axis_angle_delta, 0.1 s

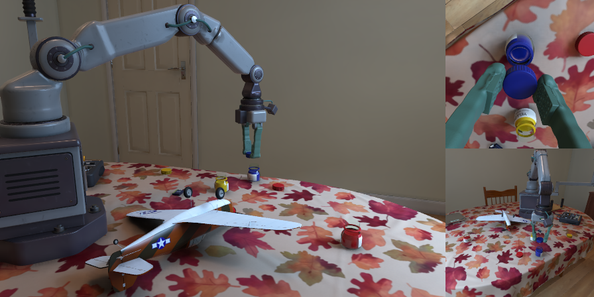R 535 109 852, 0 0 -100, -2 -100 0, 30. Camera 42 -768 1115, 40 88 -25, 91 -42 0

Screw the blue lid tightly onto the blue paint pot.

position: 0.8 0.2 -1.2; gripper: 0.0
